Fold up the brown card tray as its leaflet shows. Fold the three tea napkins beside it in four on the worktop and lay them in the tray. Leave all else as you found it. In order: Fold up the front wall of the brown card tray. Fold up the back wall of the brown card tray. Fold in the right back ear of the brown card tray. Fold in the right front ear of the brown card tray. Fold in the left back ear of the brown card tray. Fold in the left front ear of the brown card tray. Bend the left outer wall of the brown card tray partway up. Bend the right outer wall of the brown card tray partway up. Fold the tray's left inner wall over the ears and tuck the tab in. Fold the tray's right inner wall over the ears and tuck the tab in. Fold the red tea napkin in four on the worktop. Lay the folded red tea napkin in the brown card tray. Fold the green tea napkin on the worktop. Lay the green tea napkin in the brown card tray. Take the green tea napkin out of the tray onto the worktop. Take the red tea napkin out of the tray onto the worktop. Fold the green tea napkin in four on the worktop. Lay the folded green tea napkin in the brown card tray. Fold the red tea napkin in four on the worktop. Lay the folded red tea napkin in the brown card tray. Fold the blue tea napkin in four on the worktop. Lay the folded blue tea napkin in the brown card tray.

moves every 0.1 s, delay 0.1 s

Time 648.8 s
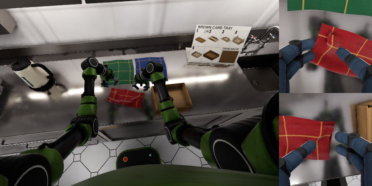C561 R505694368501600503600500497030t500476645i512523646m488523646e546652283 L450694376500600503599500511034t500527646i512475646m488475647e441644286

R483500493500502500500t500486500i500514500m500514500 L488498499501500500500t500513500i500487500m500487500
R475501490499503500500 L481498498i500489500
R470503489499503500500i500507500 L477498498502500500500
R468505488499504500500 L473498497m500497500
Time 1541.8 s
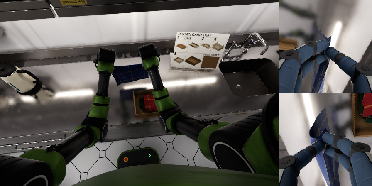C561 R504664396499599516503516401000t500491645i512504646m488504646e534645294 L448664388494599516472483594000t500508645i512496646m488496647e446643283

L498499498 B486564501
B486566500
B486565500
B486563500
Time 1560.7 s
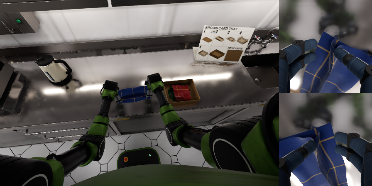C561 R518722370489598482497482402027t500478645i512522646m488522646e546653279 L458722357518598488455519587025t500522645i512480646m488478646e447653263

R509499501498519510500t500501500i500499500m500499500 L491499498503486489500t500499500i500501500m500500501
R509499500498520511500t500502500i500498500m500498500 L491499498503485488500t500498500i500502500m500501500
R508499500497521512500t500497502i500501501m500501501 L492499498503484487500t500502501i500499501m500498501
R507499500497522513500t500501500i500499500m500499500 L493500497503483486500t500503502i500498501m500500501
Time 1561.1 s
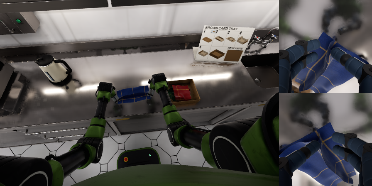C561 R523719372475595483480478405019t500482644i512518646m488518646e550651280 L458719358531595494445523580018t500518644i512483646m488481646e448652261

R505500500497523513500t500498501i500501501m500501501 L495500498503483486500t500503501
R504500500498523513500 L496500498503483486500
R503502500498523513500 L497502498503483486500
R502503500498522512500 L497503498503483487500
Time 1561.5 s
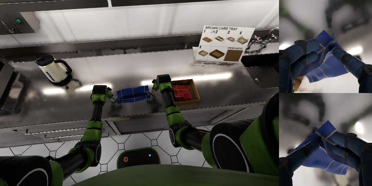C561 R522721371459590488461471413021t500481645i512519647m488519647e550654277 L454721357545589504436529571022t500520645i512482647m488481647e443655256

R501504500497521512500 L498504499503484487500
R501505500497520511500 L498505499503485488500
R501505501498519510500 L498506499503487489500
R501506500498517509500 L498506499502487490500
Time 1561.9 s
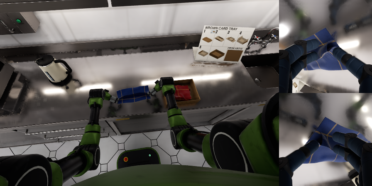C561 R522722371446584497446462425022t500480645i512519647m488519647e551655275 L453723357555582515429537560022t500520645i512481647m488481647e442656253

R500506500498516509500 L499506499502489491500
R500506500498514508500 L500506499502489491500
R501506500499513507500 L499506499502490492500
R501505500499512506500 L499505499502491493500
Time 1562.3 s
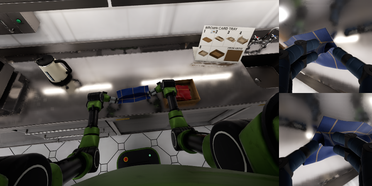C561 R522724372438578506438455436022t500480645i512519647m488519647e552655273 L453724357561575525426543551022t500520645i512481647m488481647e442656250

L499503499501494495500
R500501499500505503500 L500501499
hold
hold
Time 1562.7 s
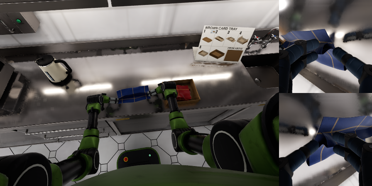C561 R522726373434575511434451443022t500480645i512519647m488519647e552655272 L453726357564571530425547546022t500520645i512481647m488481647e442656249

hold
R498500499 L503500499
R496501498 L505500499
R493501498 L508501499
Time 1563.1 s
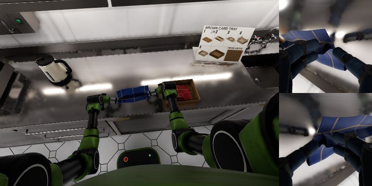C561 R522726372434574512434450444022t500480645i512519647m488519647e552655271 L453726357564571531425548546022t500520645i512481647m488481647e442656249

R492501497 L509501499
R492501497 L510501499
R492501497 L510501499
R491501497 L510500499
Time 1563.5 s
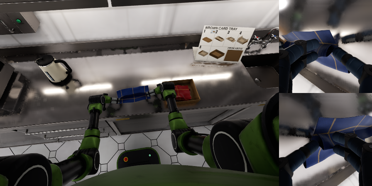C561 R519726372434574512434450444022t500480645i512519647m488519647e552655271 L456726358564571531425548546022t500520645i512481647m488481647e442656249

R491500497 L510500500
R491500497 L510499500
R491499498 L509499501
R492499498 L509499500
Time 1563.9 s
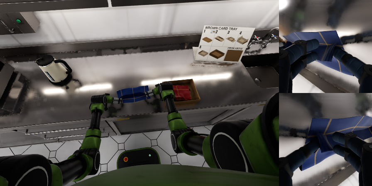C561 R517727371434574512434450444022t500480645i512519647m488519647e551655271 L459727358564571531425548546022t500520645i512481647m488481647e443656249

R493499498 L508500500
R494499498 L506500500
L505499500
hold
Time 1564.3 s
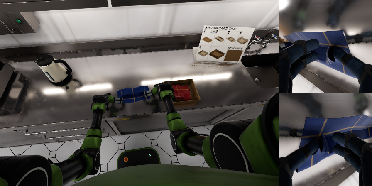C561 R514727371434574512434450444022t500480645i512519647m488519647e551655271 L462727358564571531425548546022t500520645i512481647m488481647e443656249

R499499499 L502499499
hold
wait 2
R501499498 L499499497
R502499496 L498499496
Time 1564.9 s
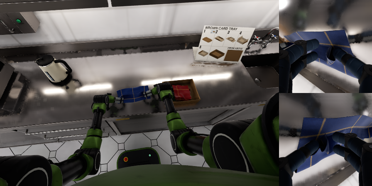C561 R514727371434574512434450444022t500480645i512519647m488519647e551655271 L462727358564571531425548546022t500520645i512481647m488481647e443656249

R503499495 L498498494
R504498494 L498498494
R504498494 L498498493
R504498495 L498499494
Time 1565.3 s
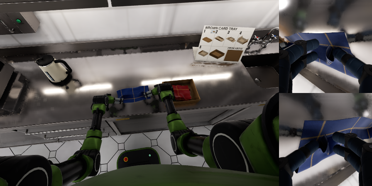C561 R515726370434574512434450444022t500480645i512519647m488519647e551656270 L462726357564571531425548546022t500520645i512481647m488481647e443656248

L498499495
R502499497
L499499498
hold
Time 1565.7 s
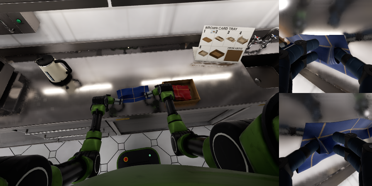C561 R516726369434574512434450444022t500480645i512519647m488519647e551656269 L461726356564571531425548546022t500520645i512481647m488481647e443657247

hold
Rt500504500i500495500m500495500 Lt500496500i500504500m500505500
R500500500t500505500i500494500 L499500500i500505500m500506500
R500501501t500505500i500494500m500495500 L499500501t500496500i500505500m500506500
R501501502t500505500i500494500m500494500 L498501502t500496500i500505500m500506500
Rt500505500i500494500m500495500 L498501502t500496500i500505500m500506499
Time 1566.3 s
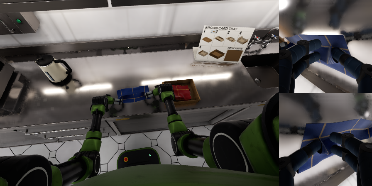C561 R516726369434574512434450444013t500485645i512514647m488515647e551656269 L461726356564571531425548546014t500517645i512486647m488486647e443657247

R501501501t500505500i500494500m500494500 L498501501t500496500i500505500m500506499
R501501501t500505500i500494500m500494500 L499501501t500496500i500505500m500506500
Rt500505500i500494500m500494500 L499501500t500496500i500506500m500505500
R501500501t500505500i500494500m500494500 L499501500t500496500i500506500m500505500
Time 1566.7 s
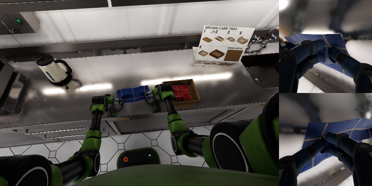C561 R516727370434574512434450444000t500491646i512507647m488508647e551656269 L460727356564571531425548546003t500512645i512491647m488493647e443657248

Rt500505500i500494499m500494499 L499500500t500495500i500506500m500505500
Rt500506499m500494499 Li500506500m500506500
Rt500506497i500494497m500495497 Lt500497498i500504498m500504498
R500500499t500510495i500490496m500491496 Lt500491496i500508496m500508496
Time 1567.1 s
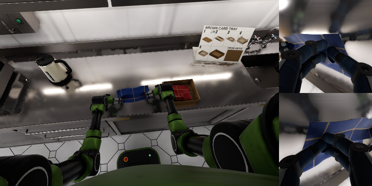C561 R516727370434574512434450444000t500493647i512504648m488505648e551656270 L460727357564571531425548546000t500511647i512495649m488495649e443656248

Rt500514493i500488495m500489495 Lt500486494i500511495m500511495
Rt500513494 Lt500485494i500512495m500512495
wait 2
R501498499499501501500i500490495 L500498499499499499500
R501496499497501502500 L499497499498498497500
R502494499496502502500 L498495499497497496500
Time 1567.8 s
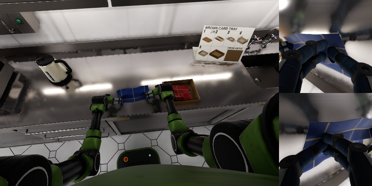C561 R516727370434574512434450444000t500494646i512502647m488504647e551656270 L460727357564571531425548545000t500510646i512495648m488495648e443656248

R502494498495502503500 L498495499496497495500
R503494498495503503500 L498494499495496495500
R503493498494503504500 L498493499494496494500
R503492498493504504500 L498493498494495494500
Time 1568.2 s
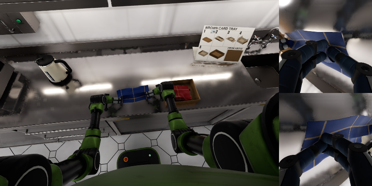C561 R517726370432572510434445449000t500494646i512502647m488504647e551655271 L459726357566569530426554540000t500510646i512495648m488495648e443656249

R503492498492504505500 L498493498493495493500
R503493497491505505500 L498493498491493492500
R503493497490506505500 L497493498489492491500
R504493497489507504500 L497493498488491491500
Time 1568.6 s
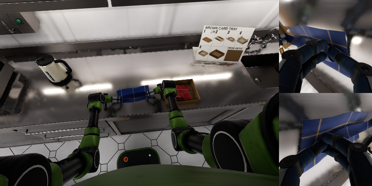C561 R518723369429570507435438457000t500494646i512502647m488503647e552655273 L459723356570566529428562531000t500510646i512496648m488495648e442656251

R503494497488508504500 L497494498487491491500
R503494497488508504500 L498495498488492491500
R502495497489507504500 L498495498488493492500
R502495497490506503500 L498496497489493493500
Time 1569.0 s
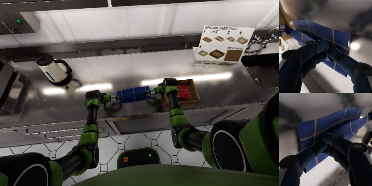C561 R519722369426567505435430470000t500494646i512502647m488503647e552654275 L458722356573562527433572515000t500510646i512496648m488495648e441655254

R502496497491505503500 L498496497490494494500
R502497497492505503500 L498496497491494494500
R502497498493504503500 L498497497493495495500
L499498498495497496500
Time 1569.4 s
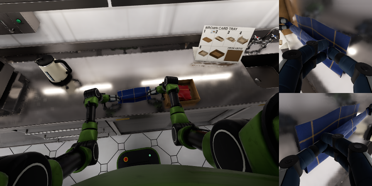C561 R519721368424565503436426481000t500494646i512502647m488503647e552654278 L458721355576560526437578503000t500510646i512497648m488495648e440655257

hold
R500499499499501500500
hold
hold
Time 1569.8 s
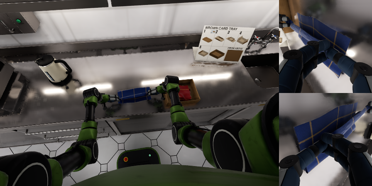C561 R520720368423564502436424485000t500495646i512502647m488503647e553653279 L457720355577559525440580499000t500507646i512498647m488497647e440655258

hold
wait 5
R501499498499501500500 L499499499498499500500
R501498498497501500500 L499498499497499499500
R501497499495502501500 L499497499495498498500
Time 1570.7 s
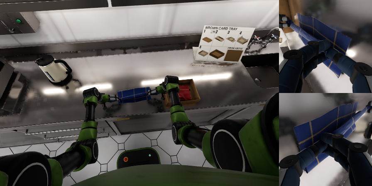C561 R519720368423564502436424485000t500495646i512502647m488503647e553653279 L457720355577559525440580499000t500507645i512499647m488497647e440654258

R501497499494502501500 L499497499494498497500
R501497500493502501500 L499496499492498497500
R501496499492503501500 L499496499491498497500
R501496499491503501500 L498495499491498497500
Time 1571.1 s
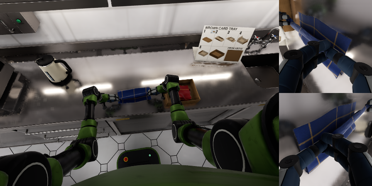C561 R520720368423564500437423491000t500495646i512502647m488503647e553653281 L457720355578558523442581493000t500507645i512499647m488497647e439654261

R502495499491503501500 L498496499490498496500
R502496499491503501500 L498496499491498496500
R502496499492503501500 L499496500492498496500
R501497499493503501500 L499496499493498497500
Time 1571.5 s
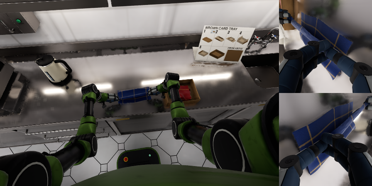C561 R520719367422563496437422500000t500495646i512502647m488504647e553652285 L457719355580557519445582483000t500507645i512499647m488497647e438653265

R501497499494502500500 L499497499494498498500
R501497499496501500500
R501498499
L499499499499500500500
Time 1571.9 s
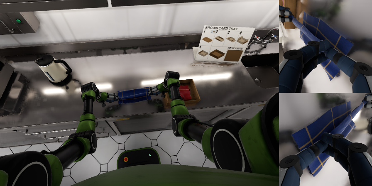C561 R522716369422562494438422507000t500495646i512502647m488504647e556648289 L459716357581556517448582476000t500507645i512499647m488497647e440649269

hold
hold
hold
hold
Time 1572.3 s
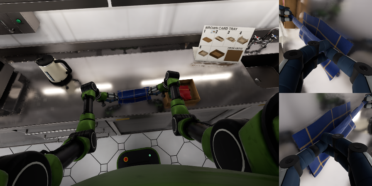C561 R522716369422562493438422508000t500495646i512502647m488504647e556648290 L459716357581556517448582475000t500507645i512499647m488497647e440649269

R501500498 L500501497
R502502497500501499500 L501502496499500500500
R502504495499501498500 L501504495
R502505494 L502504495499500501500
R502505494499501498500 L502505495499499501500
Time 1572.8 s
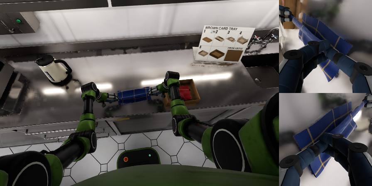C561 R523716368422563493437423508000t500495646i512502647m488504648e556648289 L459716356581556516448582475000t500507645i512499647m488497647e440649269

R503506494499501498500 L502506494499499501500
R503506494499501497500 L502507494498499501500
R503507494499501497500 L502508495498499502500
R502508495499502497500 L501508496498499502500
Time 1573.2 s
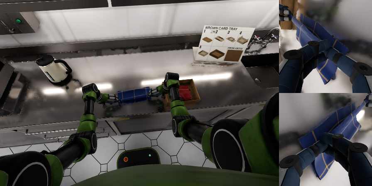C561 R523719367424564493435424510000t500495646i512502647m488504648e556649288 L460719355580557516448581473000t500507645i512499647m488497647e441649268

R502508496498502497500 L501508497498499502500
R502508496498502497500 L501508497498499502500
R502507497499501496500 L501507497498499502500
R501506497499501496500 L500507498
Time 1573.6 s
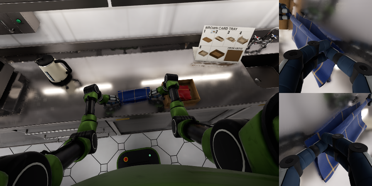C561 R522724364426566493433427513000t500495646i512502647m488504648e553651286 L458724352579559515446579471000t500507645i512499647m488497647e438652267

R501506497 L500506498498499502500
R501505497499501498500 L500505499
R501504498499501498500 L500504498
L500503499499499501500
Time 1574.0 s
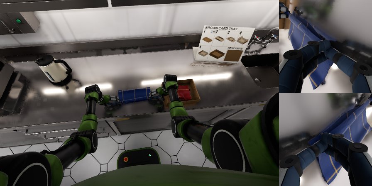C561 R522726363428569493431429514000t500495646i512502647m488504648e552651286 L458726352578561515445578469000t500507645i512499647m488497648e438651268

hold
L499500499
L499499498500500500500
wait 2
R501499500501500499500 L499498499500500501500
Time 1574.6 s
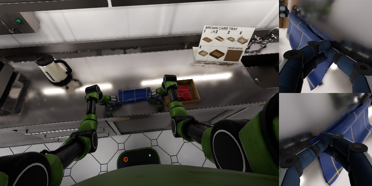C561 R524724365428569493430430515000t500495646i512502647m488504648e555649288 L461724354577561515445577468000t500507645i512499647m488497648e441649270

R501498500502500497500t500506496i500496497m500495496 L499498499500501503500t500495496i500503497m500505496
R501498500502499496500t500495499i500507499m500505498 L499497499501501504500t500504499i500492499m500494498
R501497499502499495500t500488500i500514499m500511499 L499497498501501505500t500511500i500485500m500487499
R501497498502499495500t500487501i500514500m500512500 L499497498501501505500t500512501i500485501m500487500
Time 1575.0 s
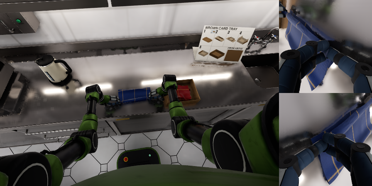C561 R525724365430571494428431513000t500493645i512505646m488507646e554649288 L460724354576564515443576468000t500508644i512495646m488494646e441649269

R501496498502499494500i500510500 L498496498500501506500t500508501
R502496498503499493500t500496500i500504500m500504500 L497496498500502507500i500496500
R503496499503498492500i500501500 L496495498500502508500m500499500
R504496499503498491500 L494496497500502509500
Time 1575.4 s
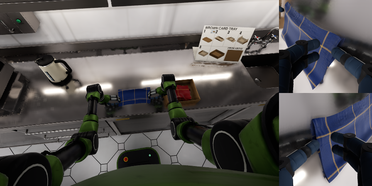C561 R523726363435576495424436511018t500482646i512517646m488517647e551652284 L457726352572568514437572470018t500518645i512483647m488483646e440652267

R506495499502498490500 L493495497500502510500
R507495499502498489500 L492496497500502510500
R508495499502498489500 L492495496500502510500
R507494499502497490500 L492495497501502509500
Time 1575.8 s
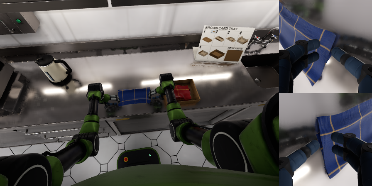C561 R525724363444583496417444508019t500482646i512517646m488517647e550652282 L455725351564575512430565471018t500518645i512483646m488483646e441652265

R506493499502497492500 L493494497501502508500
R504491499503497494500 L494492498501503506500
R504491499503497495500 L495491498501503505500
R503491499502497496500 L495491498501503504500
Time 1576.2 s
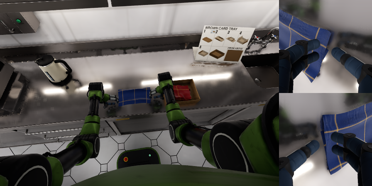C561 R527723363451587496413452504019t500482646i512517646m488517647e549653281 L453723351558580511424559473018t500518645i512483646m488483646e441653264

R503491499502498497500 L496492498501502504500
R502493500 L497494499
hold
R500498499500500499500
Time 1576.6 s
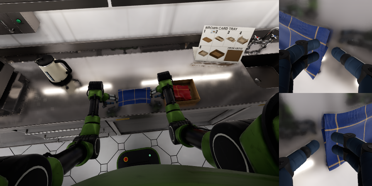C561 R528720364454589497411454501019t500482646i512517646m488517647e549653280 L451721350555583511421556476018t500518645i512483646m488483646e442653263

R500499499
hold
hold
R497497500500500499500t500496500i500504500m500504500 L498497500501504502500t500504500i500495500m500495500
R495494500501500498500t500487500i500513500m500513500 L495496501501507504500t500513500i500487500m500487500
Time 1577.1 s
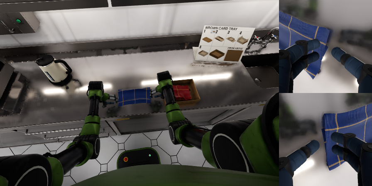C561 R528720363455589497411455501019t500482646i512517646m488517647e549653280 L451721350555583511421556476018t500518645i512483646m488483646e442653263

R492492501t500480500i500520500m500520500 L493494502501510505500t500513500i500487500m500487500
R491491500501500497500t500475500i500525500m500525500 L492494503501511506500
R490491501501500497500t500481500i500520500m500520500 L492493503501512506500
R489491501501501496500 L492493503502513507500
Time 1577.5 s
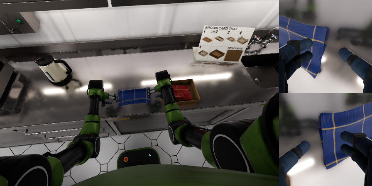C561 R526718364457590497410457501057t500462646i512536647m488536647e548653280 L449719351552585507417553483043t500531645i512471647m488471647e442653264

R487492501501501496500 L491492503502514507500
R486492501501501496500 L491492503502515508500
R484492501501500496500 L491492504502516508500
R482493502501500496500 L491493504502517509500
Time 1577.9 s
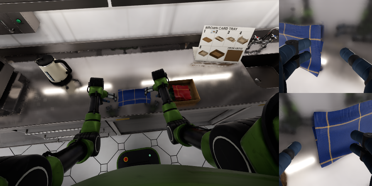C561 R525714366461592499408461501079t500451646i512548647m488548647e549650283 L449715354546589501411546496046t500532645i512469647m488469647e445650267

R480495502501501495500 L490493505502518509500
R478497502501501493500 L490493506502519510500
R474499502501501492500 L491493507502520510500
R471500503500500491500 L492495507503521511500
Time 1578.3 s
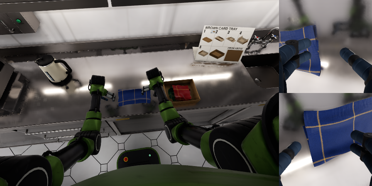C561 R517715365466594500406466501080t500451646i512548647m488548647e544652283 L443716354537593495408538514046t500532645i512469647m488469647e443652268

R466501503500500490500 L493496507504521510500
R463502503500500490500 L493498506505522508500
R462503503500501489500 L493498506506522506500
R463504503500501489500 L493499506507523505500
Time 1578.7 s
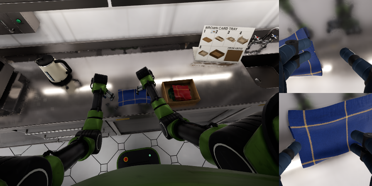C561 R509713368476597500403476501080t500451646i512548647m488548647e541647289 L443712358526596491411527536046t500532645i512469647m488469647e446649270

R465504503500501489500 L494499507508523504500
R469505502500500490500 L495499507508522503500
R475505502500500491500 L495499507508521503500
R481506501500500491500 L496499507507521503500
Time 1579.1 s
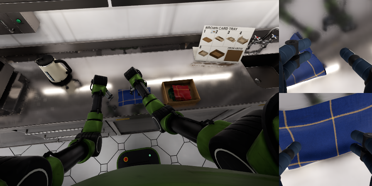C561 R499714370487599500401487502080t500451646i512548647m488548647e531642296 L441712360519598493421519558046t500532645i512469647m488469647e446650267

R486506501 L496499507507520503500
R490506501500500495500 L497499507507519503500
R493507501 L497499506506518502500
R494508500500500497500 L498499505506517502500
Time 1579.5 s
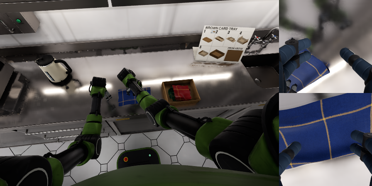C561 R490716371495600500400495504080t500451646i512548647m488548647e520636301 L435711365514599496437512577046t500532645i512469647m488469647e440650267

R495508500 L498499505505516502500
R496508499500500498500 L499499505505515502500
R497507500 L499499505505513502500
R498508499500500498500 L499499504505513502500
